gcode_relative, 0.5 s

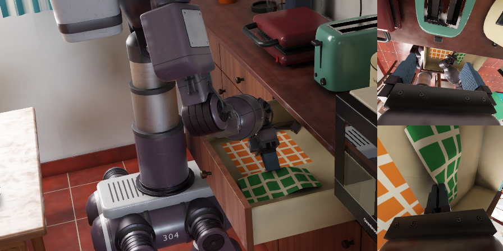R 303 -275 736, 0 -69 -73, 0 -73 69, 2. L 546 -76 1181, 0 0 -100, 0 -100 0, 94. Camera -241 -1704 1670, 19 87 -45, 96 -26 -10

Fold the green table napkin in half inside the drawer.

T1 G91 G1 X-0.2 Y7.1 Z-9.4 A-1.4 B0.2 C-0.1 S15.9
